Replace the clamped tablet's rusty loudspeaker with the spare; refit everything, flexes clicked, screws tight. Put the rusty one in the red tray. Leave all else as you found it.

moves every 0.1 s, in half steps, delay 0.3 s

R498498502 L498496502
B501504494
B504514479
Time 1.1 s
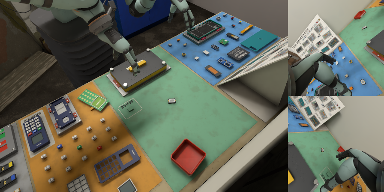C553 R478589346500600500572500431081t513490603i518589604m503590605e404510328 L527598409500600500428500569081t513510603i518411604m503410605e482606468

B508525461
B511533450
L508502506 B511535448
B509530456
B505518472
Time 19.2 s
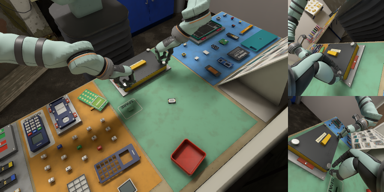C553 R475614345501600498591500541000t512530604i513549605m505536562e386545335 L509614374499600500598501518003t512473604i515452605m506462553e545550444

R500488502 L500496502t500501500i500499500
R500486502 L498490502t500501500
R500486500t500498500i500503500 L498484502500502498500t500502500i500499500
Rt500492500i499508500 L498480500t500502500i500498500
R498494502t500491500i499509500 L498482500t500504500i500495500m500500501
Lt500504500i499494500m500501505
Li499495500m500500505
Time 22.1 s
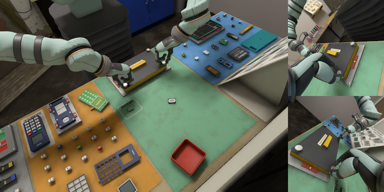C553 R473614348500600500594500535004t513528605i513552606m505536562e384543335 L509614374500600500598500518005t513474605i513449606m506463562e545550444

R500496502498468502500t502520492m500500497 L498494502500466500500m500500497
R500496502498438502500m500500497 L500494500500436498500
R500494502500410500500 L500494500500412498500m500500497e523458537
R500494502502408498500 L500494500498410500500
R500496502502416500500m500500497 L500494502498416500500
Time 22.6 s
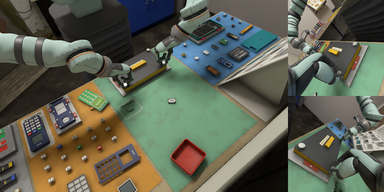C553 R473615348499600499586501552001t514530604i513550605m505537559e387547335 L509615374500600501593499537003t512473604i513452605m506463558e548548448

R500496504500420500500 L498494504500422500500m500500498e505490514
R500496504500416500500 L498496504500420502500e503550526
R500496504498412502500t500520492m500500498 L500496504498412500500
R500496504498406502500 L500494502498404498500t505481493m500499498
R500496504500398500500 L500496502498398498500
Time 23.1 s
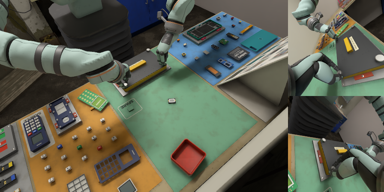C553 R473615348500600500521500598001t514530604i513550605m505537555e404552339 L509615373500600502538498593003t511472604i513451605m506463555e551544455

R498496504500396500500e580490543 L500496504498396498500
R498496504498398500500 L498496504500398498500
R498496506498420500500m500501499 L496496504500420498500
R498496506498448502500 L496496504500448498500
R498496504498474502500 L496496504502474498500
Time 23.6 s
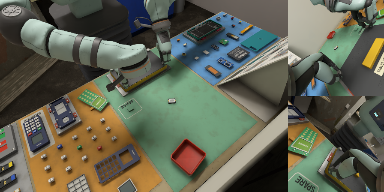C553 R473615348500600500442500582001t515529604i513550605m505537553e421551346 L509615373499600500457499590003t512472604i513451605m506462553e548555451

hold
R498496506500498500500
hold
R496496502 L498496502500500500500t505482493
hold
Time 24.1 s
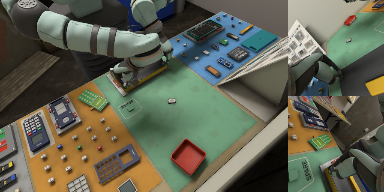C553 R473615348500600500413500550002t515530604i513550605m505538553e427550350 L509615373500600499423500564003t512472604i513451605m506462553e542559443

hold
hold
R498496504500504500500t499518493i503485494 L496496502502504500500t504483494i503517493
R498496506500510500500t499508498i501493498 L496496504502510498500t502492498i501508498
R496496506500530498500t500499500i499500500 L496496504502530498500t500501500i499500500
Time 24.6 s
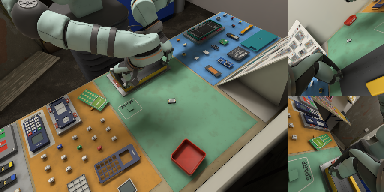C553 R473615348500600500413500550002t515529604i513550605m505538553e427550350 L510615373500600499423500564003t513472604i513451605m506462553e542559443

R496496504500556498500t500499500i499501500 L496496502500554500500i499500500
R498496504500582500500t500499500i500502500 L498496502500580502500t499502500i500499499
R498496504500600500500t500499500i500502500 L500494502500600502500t500503500e534458553
R496496502500606500500t500498499i500504500 L498496502500610500500t500504500i501498499
R496498500500606500500t500495499i500504500m500499504 L498496500500610500500t500505500i500496500m500502503
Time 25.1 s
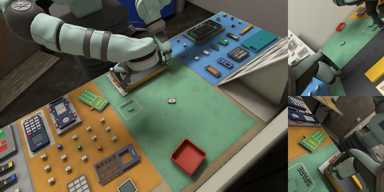C553 R473614348500600500433501575006t515526605i513551605m505538553e424550348 L509614374500600500446500584006t513473604i513448606m506462553e545558447

R496496498500598498500t499496499e419502469 L498494500500598502500i500495500m500501503e508434492
R496496500502588498500i500502500m500500505 L500494500500586502500m500501507
R498496500502588498500t499499500m500500505 L502494498500584500500i500499500m500501506e493498482
R498496500500594498500m500500502 L502496498500592500500m499500505e487550484
R498496500498600498500m500500502 L498498502500600502500m499500503
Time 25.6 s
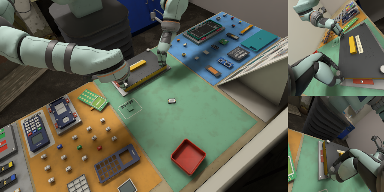C553 R473614348499600499522501597013t514521604i513556605m505537556e405552339 L509614374501600501539499592012t513478604i513443605m506463555e551544455

R498498500500598498500t500501500m500500502 L494498504500600504500
R498496500500592498500 L496496502498594502500
R498496502500586498500m500500502 L498496502498588500500
R498496506502582498500m500500502e484508501 L498496502500584500500
R498498506502584500500e478560509 L498498502502584498500
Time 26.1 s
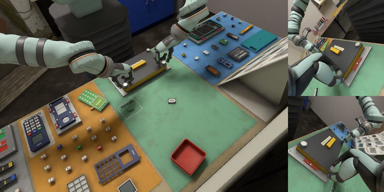C553 R473614348499600499594501535013t513521604i513557605m506537560e385543335 L509614374500600500598500520013t513479604i513442605m505464562e545552445

R498498500500596500500 L498500502502594498500
R498496498498606498500t500502500i500499500 L498498502500606498500t500498500i500502500
R500498500496610498500t500504500i500497500 L500498502500610498500t500497500i500503500
R500498502496606500500t500502500i500499500 L500496502500604496500t500498500i500502500
R500498502498588500500t500504500i500497500 L500496504500586496500t500497500i500504500
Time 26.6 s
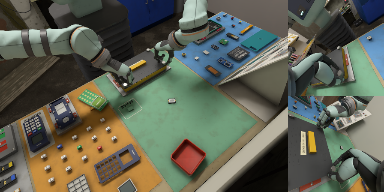C553 R473614348499600501587501452012t513522604i513557605m506537562e383553337 L509615374499600500577501437013t513478604i513443605m505464562e532552426

R500498502498564500500i500497500 L502496504500564496500t500497500i500504500
R500498504498532502500t500504500 L500496502500532496500t500497500i500504500
R500498502498500502500t499504500i500496500 L498496502500500498500t500497500i500505500
R498498500498470502500i499501500 L500496502500468498500t500497500
R498496502500444500500t500502499i501497499 L500498502500442500500t499500500i500501500
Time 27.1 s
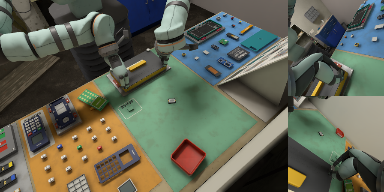C553 R473614348501600500537500407006t513526604i513554605m506537562e394562340 L509614374499600500520500402006t513474604i513447605m505464562e523552419

R498496502500418500500t500507497i501492497m500500498 L500498504500416500500t501496499i501506498e533500525
R500496500500398500500t500511496i502487496m500500497 L500496504500398500500t501491497i501510496m500500498
R500496502500388502500e455444484 L500496504500392500500t502487496i502513495m500500497
R500494502500390500500t500510497m500500497 L500496504498394500500i502511496
R500494504502400500500m500500497e503432486 L500496504498402500500t503487496i502511496m500500497
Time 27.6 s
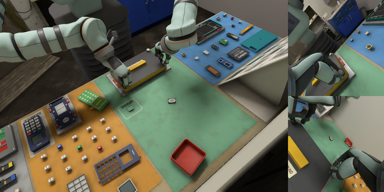C553 R473615348499600500583500444002t514529604i513552605m506537561e384557338 L509614373500600500572500431004t512473604i513451605m505464562e530551424

R500494502502412498500 L500496504500410502500
R500494500500414500500m500500497e522492499 L500494504500410502500m500500497
R500494500500404500500 L498494504498402500500t504487496
R500494504502398498500 L498494504498398498500e534470561
R498496506502400498500t500511496m500500498 L498494504498400500500t505487496m500500498
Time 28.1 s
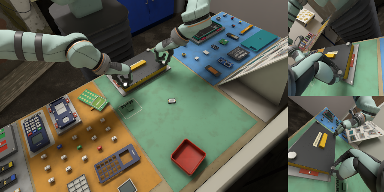C553 R473615348499600499597501524002t513529604i513551605m506537557e383543335 L509614373500600501600500507003t511473604i514451605m505463558e542553439

R498496504500402500500 L498494504498406500500
R498496504500408500500 L496494506498412502500e509474516
R498496504500412502500m500501498 L492496506498416502500m500499498e503530524
R498496504498408502500 L492496506500410500500e495566520
R498498504498398502500 L496496504498398500500e484570501
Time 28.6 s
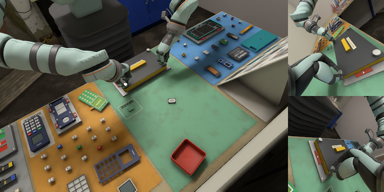C553 R473614348500600500540500592003t513529604i513551605m506537554e395551337 L510614373501600501554498584003t512472604i514451605m505463555e551543453

R496498504498392502500 L494496502496390498500
R496496504498388500500 L494496502498390498500
R496498502498400500500 L492496502498400498500
R496498502498420502500 L492496500498420498500
R496496502496446502500 L492496500500448498500e474516459
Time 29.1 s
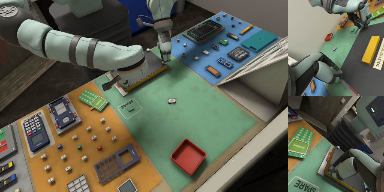C553 R473614348501600501441500581003t514528604i513550605m506538552e421551347 L510614374499600501456499590003t512471604i513450605m505462553e547559452

R496498502498474500500 L494496500500476498500e487502476
hold
hold
hold
L498496500
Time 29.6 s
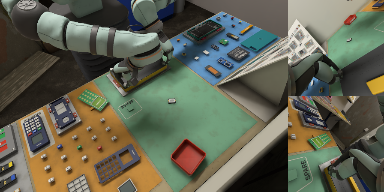C553 R473614348501600501413500550003t514528604i513550605m506538552e426551350 L510614374500600500423500564003t512471604i513450605m505462553e542563445

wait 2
L496496500
Rt500508498i501495499 Lt503493498i501507498
R496496502498504502500t500501500i500499500 L494496500500504500500t500499500i500501500
R496496502498516502500t500499500i500501500 L492496498500516500500t500501500i500499500
R496498502498538500500t500499500i500501500 L494496500500540498500t500502500i500499500
R496498500498562498500t500498500i500502500 L496496500500564500500t501502500i500499500
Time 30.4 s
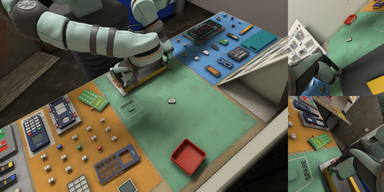C553 R473614348500600501413500550003t514528604i513550605m506538552e426551350 L510614374500600500423500564003t512472604i513450605m505462553e542563445

R496498500500586500500t500498500i500503500 L498496500500588500500t501503500i500498500
R496498500500602500500t500498500 L498494500500604500500t500504500i500497499e534454549
R498496500500608500500 L498494500500610502500t500503500
R498496500500606498500t500499500m500500501 L496496500500606502500i500498500m500500502
R496496500500598498500t500499500i500502500m500499504e415502471 L498496500500598502500i500498500m500500505e510438488
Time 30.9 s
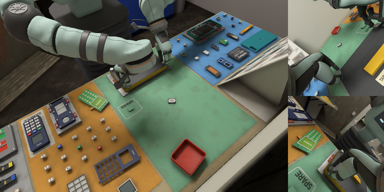C553 R473614348500600500454500589009t514524605i513553605m506538552e417552344 L509614374500600501470499595008t512475604i513446606m505462553e549556455

R496496500500592498500t499498500m500500505 L500494500500590500500t501501500
R498496500500596498500i500502500m500500505 L502494498498594500500m500502504e491506476
R498498500500604498500m499500505 L498496500500604502500m500501504
R498496500500604500500m499500502 L496496502500606504500m500501503
R498496500500600498500m500500502 L496496502500600504500m500499503
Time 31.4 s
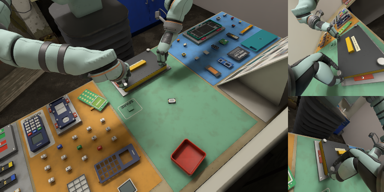C553 R473614348500600499537501593011t514523604i513555605m506537556e398552338 L509614374501600501552498585012t512477604i513443605m505463557e551544454

R498496502500592498500i499501500m500500502 L496498504498594502500m500500502
R498496506502584498500e482498499 L496498504498588500500
R498498506500584498500e478552509 L498498504500586498500m500500501
R498498502498596498500m500500501 L500498502502594498500
R498496498498606498500t499501500i500499500 L500496502500604498500t500499500
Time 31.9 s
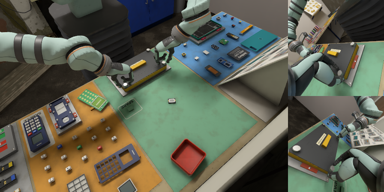C553 R473614348499600499597502524013t513522604i513557605m505537560e383544335 L509614374499600500600501508012t513478604i513443605m505464561e544553442

R500496498498610498500t500503500 L498496502500610496500t500498500i500501500
R500498500498608498500t500507498i501494499m500500499 L500498502500608496500t500494499i500505499m500500498
R500498502498592500500t500504500i500497500m500500501 L500498502500592496500t500497500i500503500m500499500
R500498504498572502500t500503500i500497500 L500496504500570496500t500497501i500505501m500500501
R500498504498538502500i500498501 L500496504500538498500i500502501m500500501
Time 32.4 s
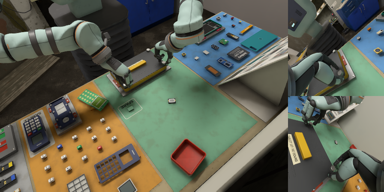C553 R473614348500600501578501438012t513522604i513557605m505537562e385558338 L509614374499600500566501425011t513477604i513443605m505464562e529552424

R500498504498506502500t500503500i500497500 L500496502500506498500t500497500i500504500
R500498502498474500500i500496500 L500496502500474498500t500498499
R498496500500448500500i500497499 L498498502500448498500t500494498i501507498m500500499
R498496500500422502500t500507498i501492498m500500498 L498498502500420500500t501491497i501510497m500500497e525498521
R500496502500402502500t500512496i502488496m500500497 L500496504500400500500
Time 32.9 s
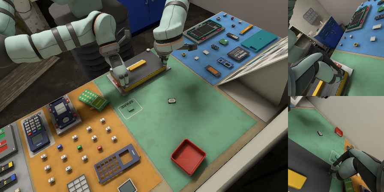C553 R473614348500600500540500408005t513528604i513553605m505537563e393564341 L509614373500600500523500403005t513473605i513448606m505464562e524552419

R500496502500392500500i502488496 L500496504500392500500t501490497i501509497m500500497
R500496502502390500500t501512496i502487496m500500497 L500496504500392500500t502488496i502510496m500500497
R500494504502394500500 L500496504498396500500t503486496i502511496
R500494502502400500500m500500497 L500496504498402502500m500500497
R500494500500404500500 L498494504498402502500e547494574
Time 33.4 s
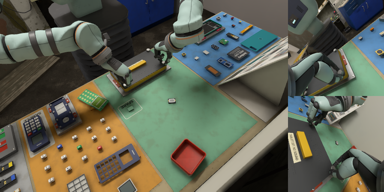C553 R473614348499600500591501459002t513529604i513551605m505537560e382557338 L509614373501600500583500444003t512473604i513451605m505464559e533552427

R500494502500400498500 L498494504498398500500m500500497
R498496504502396498500m500500498 L498494504500396500500
R498496504502398500500 L498494504500398500500
R498496504500402500500 L498494504498404500500m500499498
R498496504500406500500m500500498 L494494504498410502500e509484520
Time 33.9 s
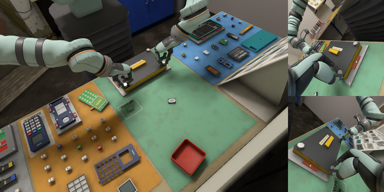C553 R473614348499600499581501559002t513529604i513551605m505537557e388551336 L510614373501600501589498546002t511472604i513451605m505463555e549549451

R496498504500412500500 L492496504498416502500e499542524
R496498504498406502500 L494496504498408500500e491570518
R496498504498396502500 L494496504498396498500
R496498504498390502500 L494496502498390498500
R496498502498390500500 L494496502498390498500t505488496
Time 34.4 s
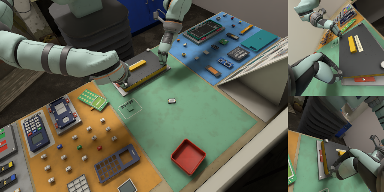C553 R473614348501600501505499600003t513528604i513550605m506537554e409553341 L510614373500600502522498598003t511472604i513450605m505462553e551551457

R496498502496404500500 L494496500498404496500
R496498502496424502500t500514495i502490496m500501499 L494498500498424496500
R496498502498452502500 L494496500498454498500
L494496500500482498500
R496498500498494500500
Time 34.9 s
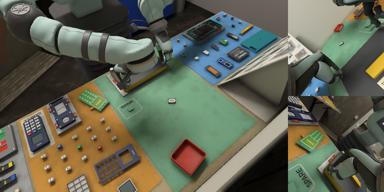C553 R473614348501600500422500562003t514528604i513550605m506537554e425552349 L510614374499600500433499574003t512471604i513450605m505462553e542564447

hold
L498496502500500500500
hold
L496496500
hold
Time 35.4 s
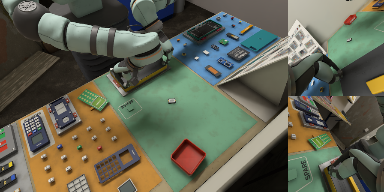C553 R473614348500600501413500550003t514528604i514550605m506538553e426552350 L510614374500600500423500564002t512471604i513450605m505462553e541564445

hold
R496496502498504500500t500507498i501495498 L494496498500504500500t502494498i501506498
R496496502498510500500t499500500i500499500 L494496498500512500500t499500500i500501500
R496498500498530500500t500499500i500501500 L494496498500532498500t500501500i500499500
R496498500498554500500t500499500i500502500 L496496500500554500500t501502500i500499500
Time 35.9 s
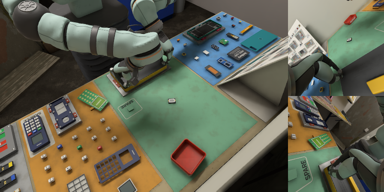C553 R473614348500600500414500550003t514528604i514550605m506538553e426552350 L510614374500600500423500564003t513471604i513450605m505462553e541564445

R496496502498580500500t500498500i500502500 L496496500500580500500t501502500i500498500
R496498500500600500500t501498500i500503500 L498496500500600500500t501503500i500498500e536456551
R496498500500608500500t501497500i500503500 L498496500500608502500t500505500i500496500m500501504
R496496500500608500500 L498494500500610502500
R496496500500602498500t500498500m500500501 L498494500500604502500m500501507e514436495
